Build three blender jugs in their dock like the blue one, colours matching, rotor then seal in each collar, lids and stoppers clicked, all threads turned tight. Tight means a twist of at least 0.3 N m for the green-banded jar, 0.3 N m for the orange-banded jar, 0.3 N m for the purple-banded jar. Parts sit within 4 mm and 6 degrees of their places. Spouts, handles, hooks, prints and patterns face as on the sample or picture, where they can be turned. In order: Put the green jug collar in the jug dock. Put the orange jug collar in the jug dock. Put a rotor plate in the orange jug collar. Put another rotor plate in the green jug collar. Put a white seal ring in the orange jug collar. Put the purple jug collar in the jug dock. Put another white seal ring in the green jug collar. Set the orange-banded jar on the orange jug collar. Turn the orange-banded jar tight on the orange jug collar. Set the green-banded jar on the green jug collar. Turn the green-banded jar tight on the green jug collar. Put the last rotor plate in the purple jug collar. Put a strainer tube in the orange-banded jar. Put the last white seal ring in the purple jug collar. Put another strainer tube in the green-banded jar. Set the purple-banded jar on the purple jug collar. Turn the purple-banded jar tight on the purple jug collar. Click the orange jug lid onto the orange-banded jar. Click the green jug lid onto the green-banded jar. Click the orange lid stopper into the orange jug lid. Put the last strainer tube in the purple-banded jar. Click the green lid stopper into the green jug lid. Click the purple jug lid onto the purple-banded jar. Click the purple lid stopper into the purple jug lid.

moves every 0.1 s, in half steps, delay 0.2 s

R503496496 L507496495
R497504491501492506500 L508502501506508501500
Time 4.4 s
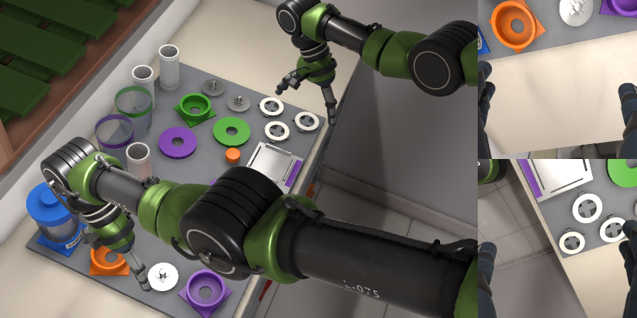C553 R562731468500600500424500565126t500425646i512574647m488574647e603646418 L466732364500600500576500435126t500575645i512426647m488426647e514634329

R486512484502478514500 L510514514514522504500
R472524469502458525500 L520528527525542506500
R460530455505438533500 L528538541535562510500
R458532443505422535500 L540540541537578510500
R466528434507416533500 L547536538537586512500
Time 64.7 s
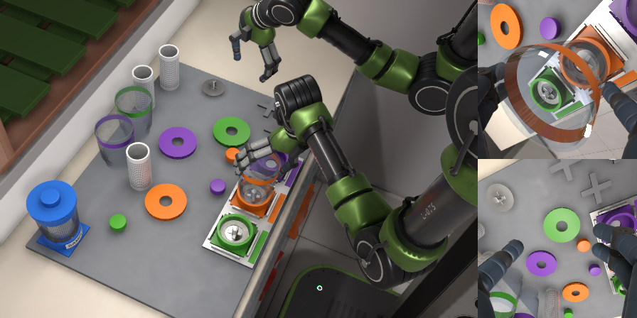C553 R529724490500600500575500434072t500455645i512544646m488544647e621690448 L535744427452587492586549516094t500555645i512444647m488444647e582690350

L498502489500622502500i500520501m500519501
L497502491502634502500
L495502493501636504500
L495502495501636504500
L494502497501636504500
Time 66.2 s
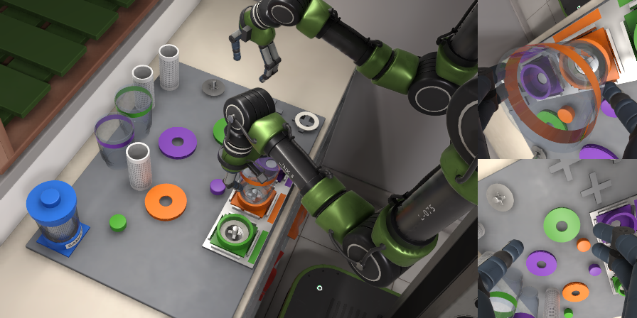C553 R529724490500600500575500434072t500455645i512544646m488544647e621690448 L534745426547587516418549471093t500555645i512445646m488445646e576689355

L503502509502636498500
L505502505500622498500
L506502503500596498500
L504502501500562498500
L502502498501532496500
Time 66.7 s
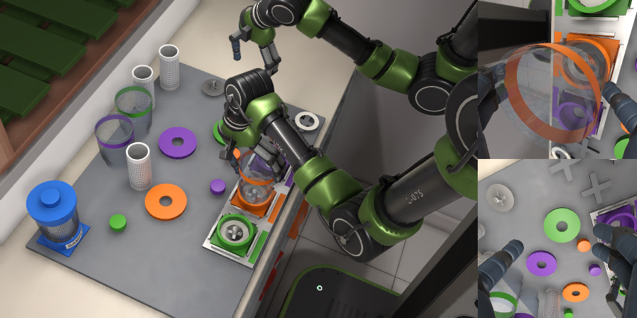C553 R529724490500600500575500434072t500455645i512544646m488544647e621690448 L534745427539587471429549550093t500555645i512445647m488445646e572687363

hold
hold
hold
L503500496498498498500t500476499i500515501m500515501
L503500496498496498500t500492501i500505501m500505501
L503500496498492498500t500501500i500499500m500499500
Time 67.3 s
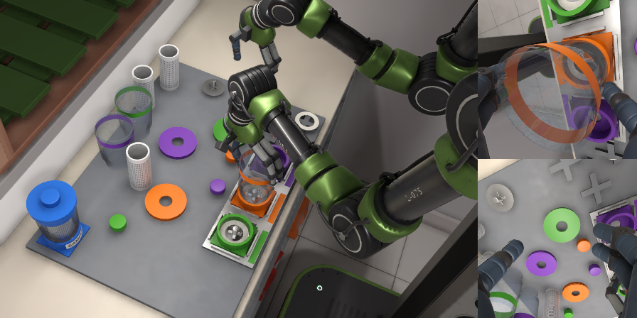C553 R529724490500600500575500434072t500455645i512544646m488544647e621690448 L534745427536587466437549560093t500555645i512445646m488445646e572687363

L503500496498484500500t500502500i500498500m500498500
L501498496498462500500t500502500i500497500m500498500
L499498494500438500500t500503500i500497500m500497500
L499498494500408498500t500509500i500491500m500491500
L499500492500386500500t500509500i500491500m500491500
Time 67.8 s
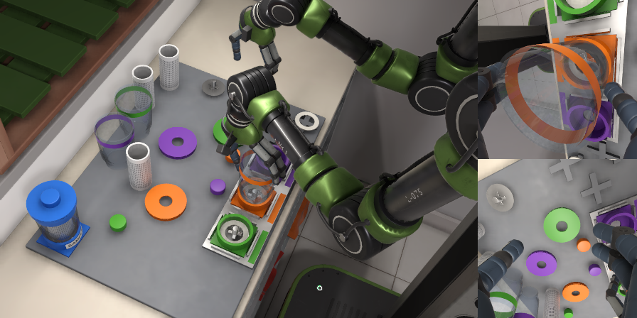C553 R529724490500600500575500434072t500455645i512544646m488544647e621690448 L534745427544587476424550541103t500560645i512440646m488440646e572687362

L499500492500372500500t500505500i500496500m500495500
L502500490500368500500m500500501
R502498498 L503498492500368500500i500502500m500502500
L505498493500370500500
L505498495498370500500
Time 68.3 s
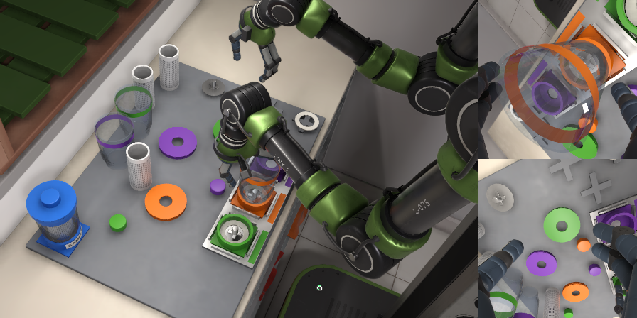C553 R529724490500600500575500434072t500455645i512544646m488544647e621690448 L534745426547586519420550468115t500566645i512435647m488434647e576689354

L505500495500368500500
L507500497500368500500
L509500497500368500500
L509498497500368500500
L508498499500368500500
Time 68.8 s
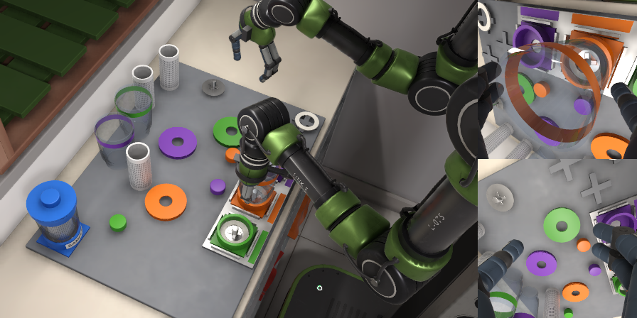C553 R529724490500600500575500434072t500455645i512544646m488544647e621690448 L534745427504587550493550414114t500566645i512435647m488435646e584690345

L506500499500368500500
L506500503500368498500
L506500503500368498500
L505500505500368500500
L503498505500368500500
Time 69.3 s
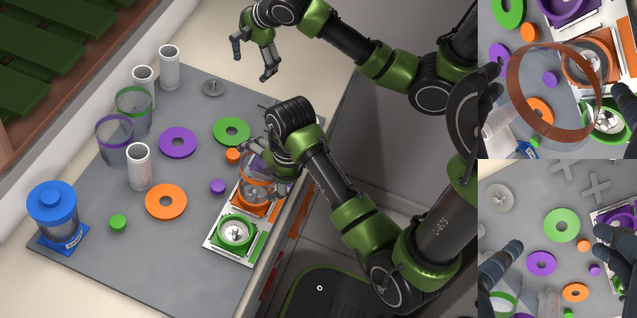C553 R529724490500600500575500434072t500455645i512544646m488544647e621690448 L535745427463587534564550442114t500566645i512435647m488435646e585690343

L503498505500372500500
L504498503500390500500
L504500501500416500500
L502500500502450500500
hold
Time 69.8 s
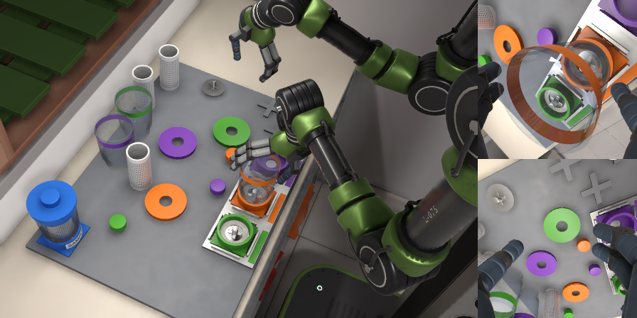C553 R529724490500600500575500434072t500455645i512544646m488544647e621690448 L535745427450586492585550513114t500566645i512435647m488435646e582690350

hold
L501498496500500500500
hold
hold
Lt500494500i500504500m500505500
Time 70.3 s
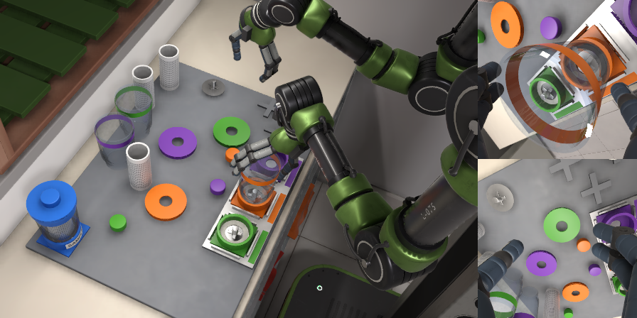C553 R529724490500600500575500434072t500455645i512544646m488544647e621690448 L535745427452587487584550522114t500566645i512435647m488435646e582690351

Li500505500m500506500
Lt500494500i500505500m500506500
Lt500494500i500505500m500506500
Lt500494500i500505500m500506500
Lt500499500i500505500m500506500
Lt500497501i500501501m500502501
Lt500486501i500508501m500509501
Lt500474500i500516501m500517501
Lt500466498i500524500m500524500
L500498498500504500500
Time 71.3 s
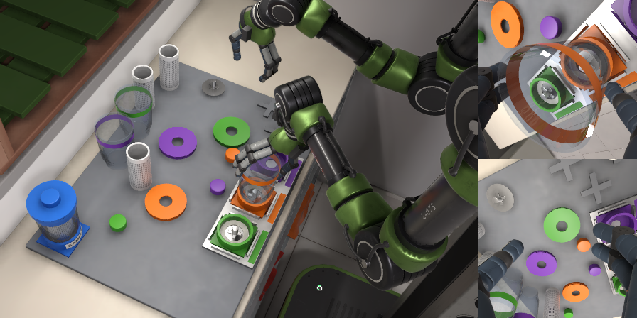C553 R529724490500600500575500434072t500455645i512544646m488544647e621690448 L535745427452587487584550522096t500557645i512444647m488445646e582690351

L500500498500522500500t500466498i500523500m500524500
L501500496500548502500t500466497
L499502492500584502500
L500502490502612502500
L498502489502630502500
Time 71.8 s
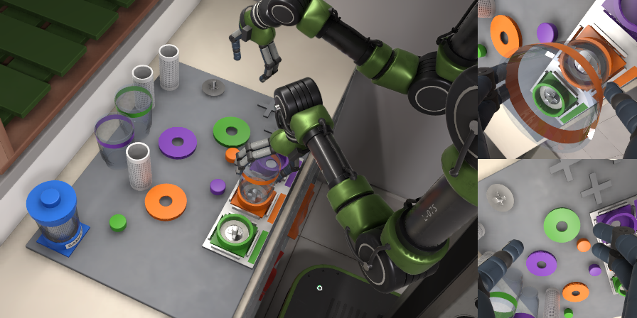C553 R529724490500600500575500434072t500455645i512544646m488544647e621690448 L535745427451587500587549500092t500556645i512447646m488447646e583690348

L497502491501636504500
L495502493499636504500
L495502495499636504500
L494502497502636502500
L494502497502638502500
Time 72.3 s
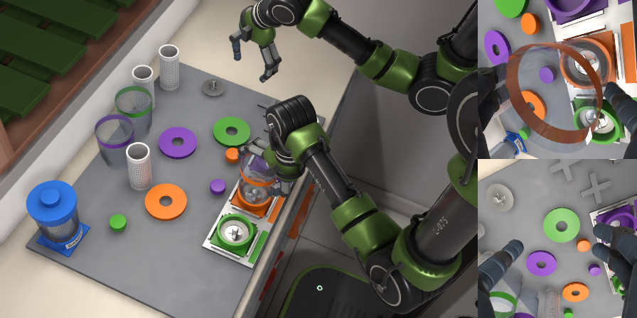C553 R529724490500600500575500434072t500455645i512544646m488544647e621690448 L535745426475587542546549426092t500556645i512447646m488447646e586690342

L494502499502638502500
L494502501502638502500
L493502503502636502500
L495502503502636500500
L495502505502636500500
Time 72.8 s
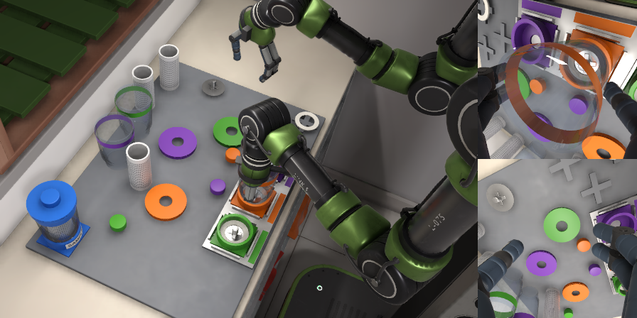C553 R529724490500600500575500434072t500455645i512544646m488544647e621690448 L534745426524587543459549424092t500556645i512447646m488447646e581690348

L497502506502636500500
L499502508502638500500
L501502508502638498500
L501502508502638498500
L503502507502632498500
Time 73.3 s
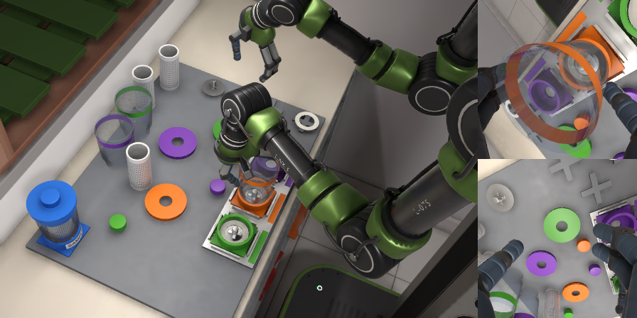C553 R529724490500600500575500434072t500455645i512544646m488544647e621690448 L534745427550587500413550498092t500556645i512446646m488447646e574688358

L505502505502610498500
L506502503500580498500
L504502501500546498500
hold
hold
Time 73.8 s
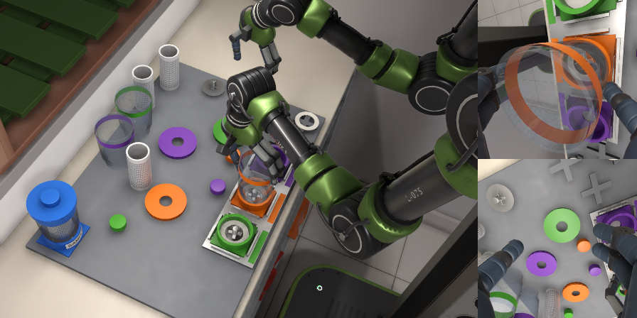C553 R529724490500600500575500434072t500455645i512544646m488544647e621690448 L534746427537587466436550558092t500556645i512447646m488447646e572687363

hold
Lt500475500i500517501m500517501
L503500496500496500500t500492501i500506501m500506501
L501500496500492500500t500501500i500499500m500499500
L501500496500484498500t500502500i500498500m500498500
L501500496500464498500t500502500i500497500m500498500
L499500496500438498500t500503500i500497500m500497500
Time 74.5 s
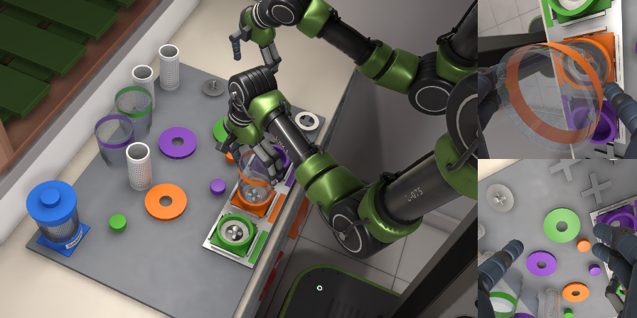C553 R529724490500600500575500434072t500455645i512544646m488544647e621690448 L534746427536587466436550559096t500558645i512445646m488445646e572687363

L499498494500406500500t500509500i500490500m500490500
L499498492500384500500t500508501i500492501m500490501
L502498490498372500500t500504501m500491501
L503500492498370500500i500499500m500497500
L503500492500370500500i500501500m500502500
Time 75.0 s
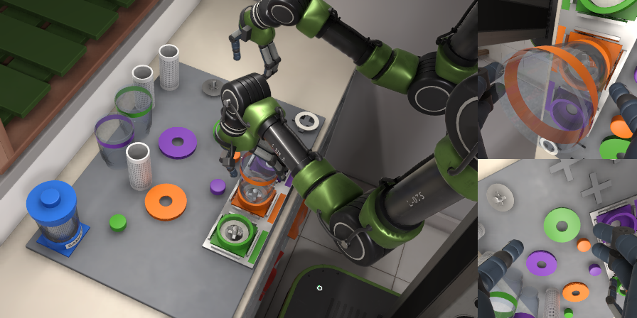C553 R529724490500600500575500434072t500455645i512544646m488544647e621690448 L534746427550587494414550511116t500567645i512435647m488434646e574688358

L505500495500368500500t500499500
L505498493500368500500m500503500
L507498495500368500500
L507500495500368500500
L507500497500368500500
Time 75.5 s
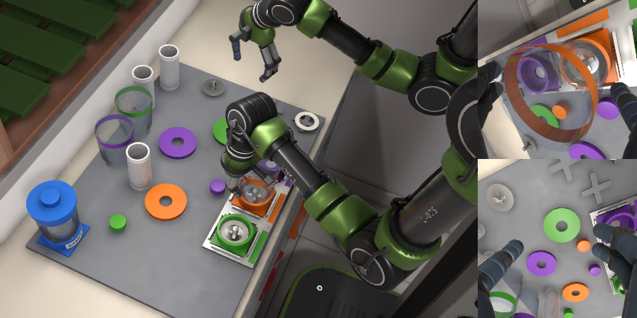C553 R529724490500600500575500434072t500455645i512544646m488544647e621690448 L534745426532586539445550433114t500566645i512435647m488435646e581690348

L508500499500368500500
L508498499500368500500
L508500501500368498500
L506500501500368498500
L506500503500368498500
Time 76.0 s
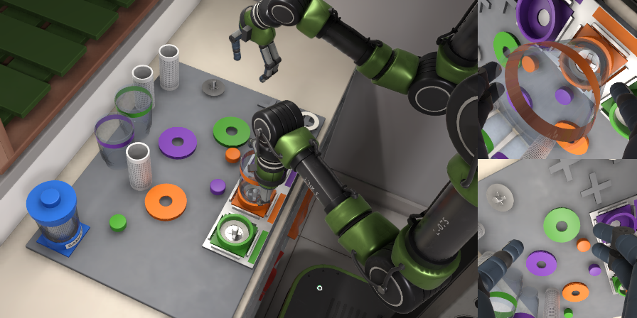C553 R529724490500600500575500434072t500455645i512544646m488544647e621690448 L535745427483586548528550418113t500566645i512435647m488436646e586690342

L506498503500368500500
L503498505500368500500
L503498505500372500500
L504500503500392498500
L504500503500416498500
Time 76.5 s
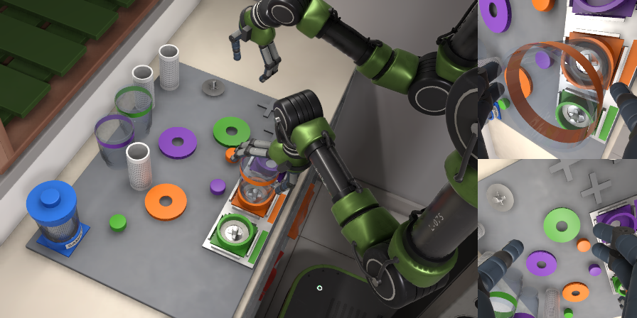C553 R529724490500600500575500434072t500455645i512544646m488544647e621690448 L535745427451586511584550480113t500566645i512435647m488436646e583690347

L502500500500450500500
L500498498
hold
hold
hold
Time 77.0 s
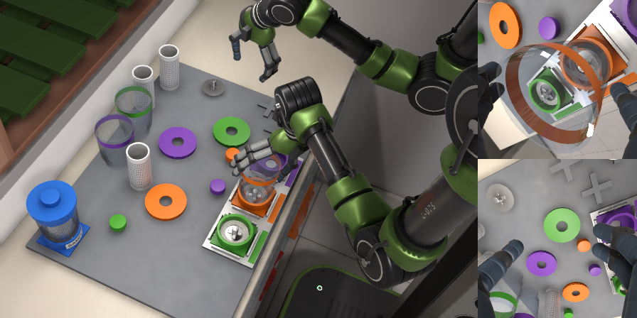C553 R529724490500600500575500434072t500455645i512544646m488544647e621690448 L535746427452587487584550522113t500566645i512435647m488436646e582690351

Lt500496500i500504500m500505500
Lt500495500i500505500
Lt500495500m500505500
Lt500495500i500505500m500506500
Lt500499500i500505500m500506500
Li500505500m500506500
Lt500501500i500505500m500501500
Lt500498500i500501500m500501500
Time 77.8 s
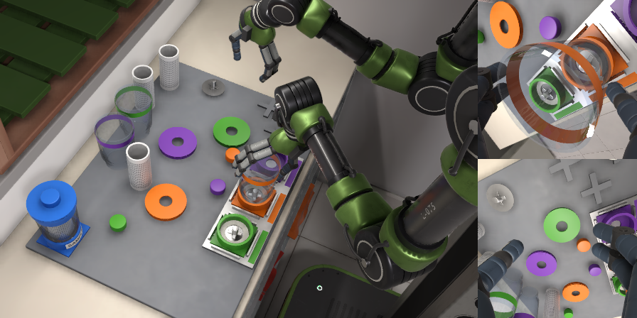C553 R529724490500600500575500434072t500455645i512544646m488544647e621690448 L535746427451586487584550521100t500561645i512444647m488445646e582690351

Lt500487501i500507501m500509501
Lt500475501i500515501m500518501
L502498498500502500500t500467499i500523500m500524500
L503500496500522500500
L501502496500546500500t500467498i500523499m500524499
L499502492500582502500t500467498
L500504490500608502500
L500504490502624502500
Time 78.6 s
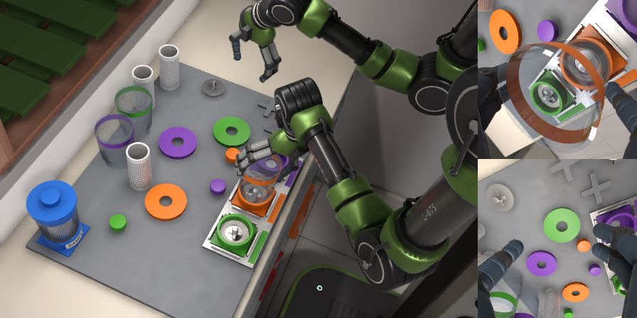C553 R529724490500600500575500434072t500455645i512544646m488544647e621690448 L535746427451587496587549507092t500558645i512449646m488450646e583690348

L497504491502630502500
L495504491500632502500
L495504493499632504500
L495504493500632502500
L495504495502630502500
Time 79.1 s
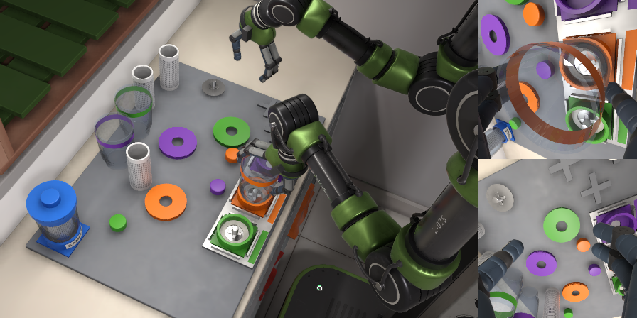C553 R529724490500600500575500434072t500455645i512544646m488544647e621690448 L535746427469587538557549434091t500558645i512449646m488450646e585690342

L495504495502630502500
L494504497502632502500
L494504499502632502500
L496504501502632502500
L496504501502632502500
